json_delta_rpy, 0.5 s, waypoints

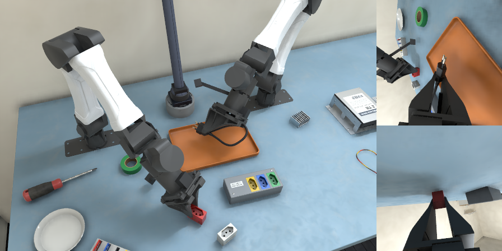R 394 -89 825, 57 49 -66, -66 75 -1, 24. L 184 27 872, 40 -60 -69, -36 59 -72, 15. Camera 744 -199 1554, -64 20 -74, 31 95 -1

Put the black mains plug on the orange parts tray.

{"right": {"rotation": {"roll": 0.1, "pitch": 0.8, "yaw": 0.2}, "grip": 0.18}, "left": {"position": {"x": 0.2, "y": 1.2, "z": -14.1}, "rotation": {"roll": 0.4, "pitch": 1.2, "yaw": 3.4}, "grip": 0.07}}
